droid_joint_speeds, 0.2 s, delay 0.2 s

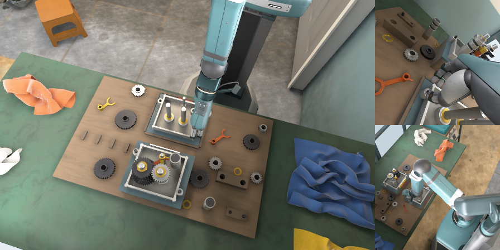R joints 0 53 122 -31 0, 537 17 83, 0 0 -100, 100 0 0, 22, tips 15 29 124, 24 65 125, 6 66 125. Torso joints 781. Base. Camera 864 81 858, -38 -13 -92, -38 93 3

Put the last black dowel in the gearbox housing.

[-0.30, 0.10, -0.55, 0.44, -0.03, 0.77, 0.000, 0.000, 0.000, 0.000, 0.000, 0.000, 0.000, 0.000, 0.000, 0.000, 0.000, 0.000, 0.00]
